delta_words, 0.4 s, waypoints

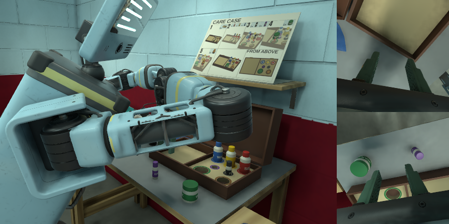R 0 325 769, 0 100 0, -67 0 74, 45. L 2 319 1052, 2 100 0, -48 1 -88, 49. Base. Camera 477, 1 25 97, 100 -3 0

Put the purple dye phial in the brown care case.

R left 36 down 38 away 58 tipaway 0 L left 61 down 40 away 98 ccw 1 tipleft 1 open 3 B500500500
